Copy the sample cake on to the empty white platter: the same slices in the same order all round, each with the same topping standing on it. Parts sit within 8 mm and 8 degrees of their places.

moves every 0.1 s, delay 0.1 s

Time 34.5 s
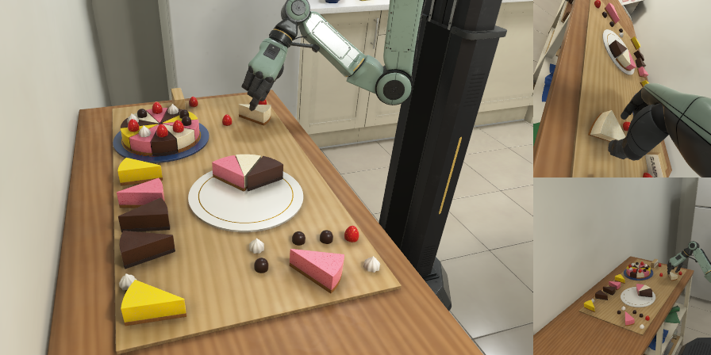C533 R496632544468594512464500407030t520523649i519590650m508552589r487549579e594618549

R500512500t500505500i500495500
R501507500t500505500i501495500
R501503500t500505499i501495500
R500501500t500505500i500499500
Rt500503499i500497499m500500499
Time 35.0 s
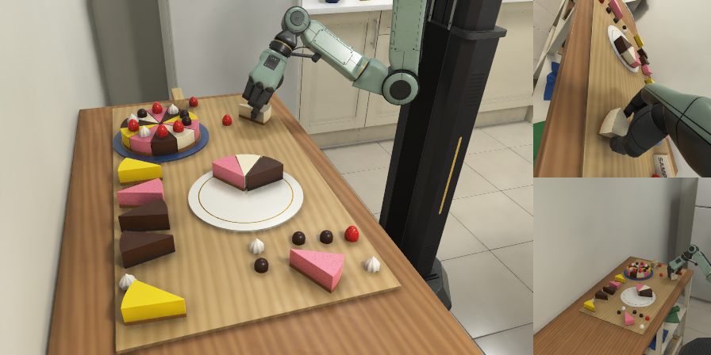C533 R496637544468594512464500407021t519528649i520585650m508552589r487549579e596618548

Rt500504499i500495499m500500497r500500497
Rt501505499i501494499m500500496
Rm500500496r500500496
Rm500500496r500500497
Rm500500496r500500497
Rr500501497
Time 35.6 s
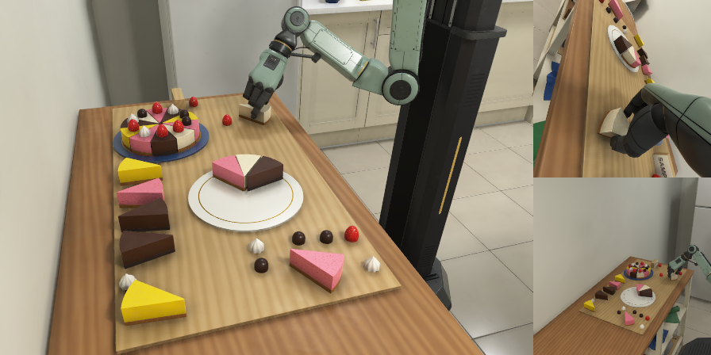C533 R496637544468594512464500407020t520530649i520584650m508552583r487549574e596618548

Rt500505499i500495499m500501498
R500498500r500501498
R500495500
R500490500
R500485500
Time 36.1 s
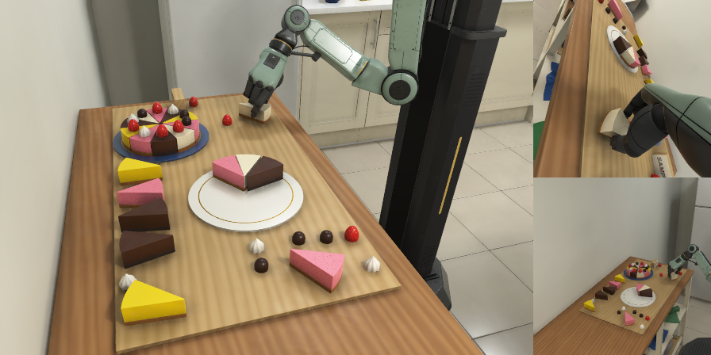C533 R496634544468594512464500407019t520530649i520584650m508553581r487550571e595618549

R500482500
R500483500
R500488500
hold
hold
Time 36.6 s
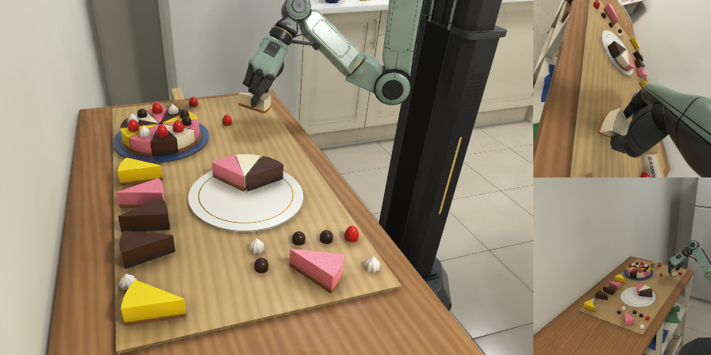C533 R496627544468594512464500407019t520530649i520584650m508553581r487550571e591618550

R500499498
R499493489500503500500
R498487479500507500500
R498486470500509500500
R498489466500510500500
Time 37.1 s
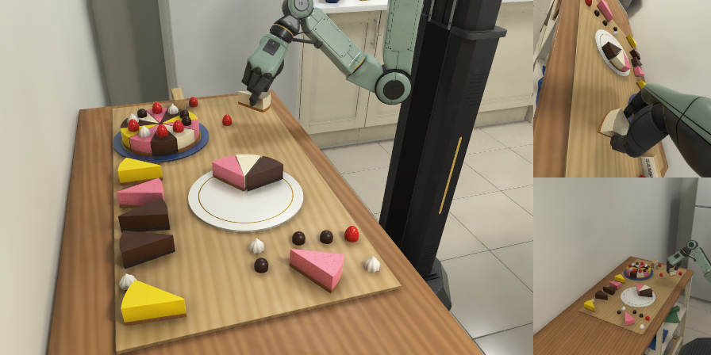C533 R496623536470594515456500410019t520530648i520583650m508553581r487550571e591618551

R498491465500511500500
R498492466499511501500
R498493467499510501500
R498494467499510500500
R498495465499510500500
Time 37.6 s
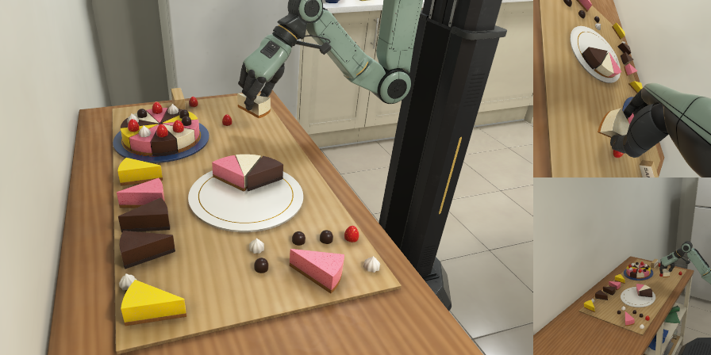C533 R495619517474594522438501422019t520531648i520583650m508553581r487550571e587619552

R498495464499510500500
R497494464500511501500
R497495461500512500500
R497495456499513500500
R497495452499514500500
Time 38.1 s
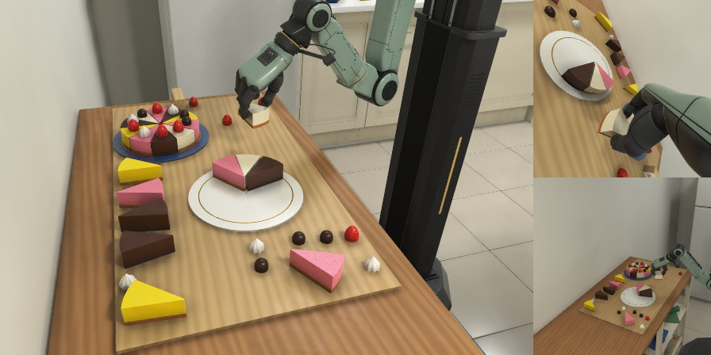C533 R493617496479594527422501438019t520531648i520583650m508553581r487550571e576618543

R496496445500517500500
R495498439500519500500
R496500438499519500500
R496501440499518500500
R496502445500517500500
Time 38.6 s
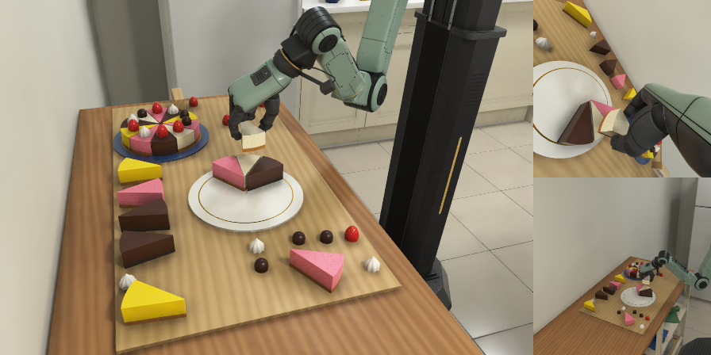C533 R491617463490594533405501469019t520531648i520583650m508553581r487550571e563610517

R496502450500515501500
R497504454499514501500
R497505457499513500500
R497507460499512500500
R497513469499510500500
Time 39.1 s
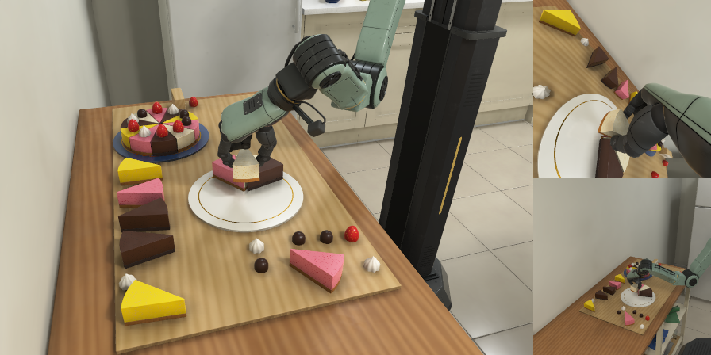C533 R490619438499594535400500497019t520531648i520583650m508553581r487550571e557596494

R498520479499507500500
R499526488
R499529494498501500500
R500525498
R500518500
